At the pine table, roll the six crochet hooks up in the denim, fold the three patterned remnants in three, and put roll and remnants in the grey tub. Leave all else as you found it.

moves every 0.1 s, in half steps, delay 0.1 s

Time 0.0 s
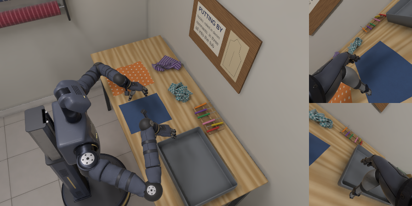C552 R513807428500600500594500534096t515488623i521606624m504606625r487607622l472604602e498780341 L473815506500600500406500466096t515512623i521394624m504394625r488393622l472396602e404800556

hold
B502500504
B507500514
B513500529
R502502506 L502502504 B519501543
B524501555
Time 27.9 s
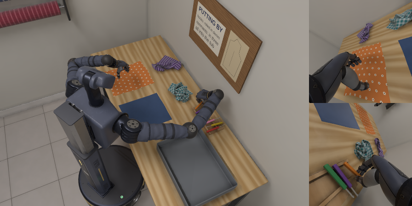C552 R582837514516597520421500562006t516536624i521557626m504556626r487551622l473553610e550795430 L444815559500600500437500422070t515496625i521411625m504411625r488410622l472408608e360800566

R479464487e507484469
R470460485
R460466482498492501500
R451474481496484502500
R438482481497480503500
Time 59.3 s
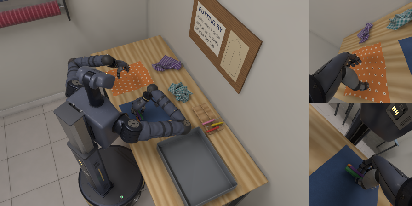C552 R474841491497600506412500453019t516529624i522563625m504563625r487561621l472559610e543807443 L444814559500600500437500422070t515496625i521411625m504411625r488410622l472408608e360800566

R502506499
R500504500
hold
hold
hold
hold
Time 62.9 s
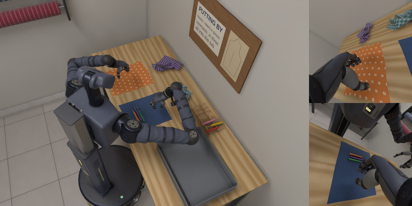C552 R508825492500600505400499503020t515529624i521564625m504565625r487565621l472567609e550795420 L444814559500600500437500422070t515496625i521411625m504411625r488410622l472408608e360800566

R591498484498532501500
R592498481498532501500
R596498480500534500500
R597498479499534498500
R597500477497532499500e496482465
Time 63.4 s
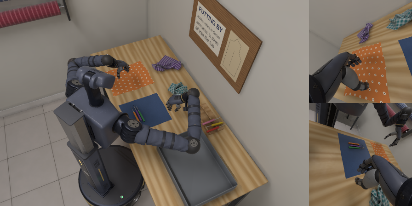C552 R536824487500600504407498537020t515529624i521564625m504565625r487565621l472567609e550792404 L444814559500600500437500422070t515496625i521411625m504411625r488410622l472408608e360800566

R595500478498532501500
R595498478498532501500
R594500476497532499500
R592500477499532498500
R590498477499532498500
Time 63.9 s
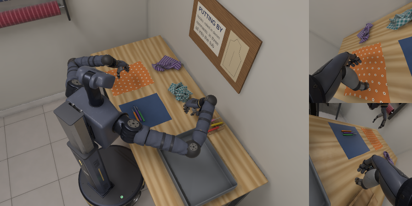C552 R560824481500600502421499561020t515529624i521564625m504565625r487565621l472567609e549789399 L444814559500600500437500422070t515496625i521411625m504411625r488410622l472408608e360800566

R586498477497532499500
R581498481498532501500
R576500485498534501500
R573500487497534499500
R565500490497532499500
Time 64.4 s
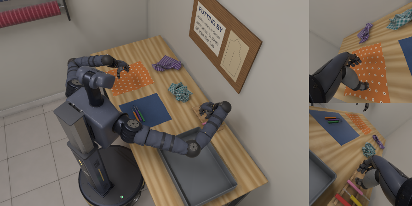C552 R582824475499600501443499582020t515529624i521564625m504565625r487565621l472567609e549789399 L444814559500600500437500422070t515496625i521411625m504411625r488410622l472408608e360800566

R558500493499530498500e503492507
R552506495499518498500e506492519
R550514496
R545526499500502500500
R541536500
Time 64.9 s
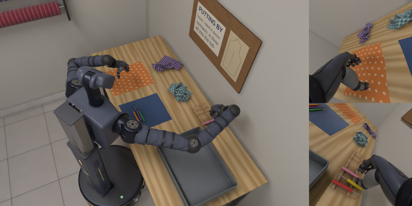C552 R598826474499600500458500591020t515529624i521564625m504565625r487565621l472567609e550787404 L444814559500600500437500422070t515496625i521411625m504411625r488410622l472408608e360800566

R537544500
R533546501
R526540500
R518528501
R509514501
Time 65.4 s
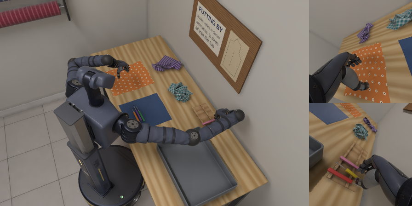C552 R606837474499600500459500591020t515529624i521564625m504565625r487565621l472567609e551790417 L444815559500600500437500422070t515496625i521411625m504411625r488410622l472408608e360800566

hold
hold
hold
hold
R500504500
R500508500
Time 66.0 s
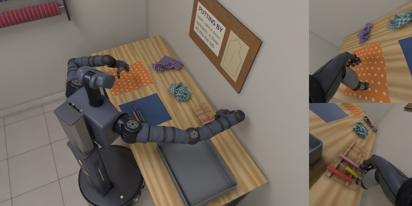C552 R607838474500600500459500591020t515529624i521564625m504565625r487565621l472567609e551790419 L444814559500600500437500422070t515496625i521411625m504411625r488410622l472408608e360800566

R501512502
R501516502
R499520503
R499518503
R500514500
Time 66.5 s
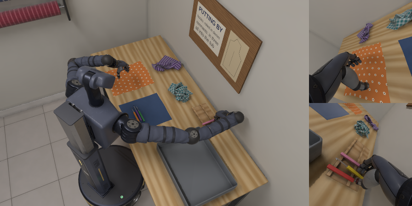C552 R607843474500600500459500591020t515529624i521564625m504565625r487565621l472567609e551792420 L444814559500600500437500422070t515496625i521411625m504411625r488410622l472408608e360800566

R500510500
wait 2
R500500500
hold
Rt500504500i500496500m500496500r500496500l500496500
Rt500505500i500495500m500495500r500495500l500495500
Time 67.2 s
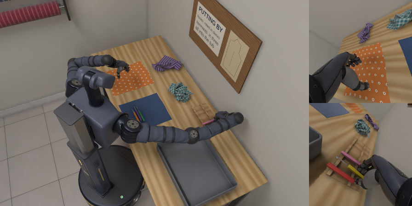C552 R607844474500600500459500591020t515529624i521564625m504565625r487565621l472567609e551793421 L444814559500600500437500422070t515496625i521411625m504411625r488410622l472408608e360800566

Rt500505500i500494500m500495500r500495500l500495500
Rt500505500i500494500m500495500r500495500l500495500
Rt500505500m500495500r500495500l500495500
Rt500501499i500498499m500499499r500494500l500495500
Rt501508497i500495498m500499499r500495500l500495500
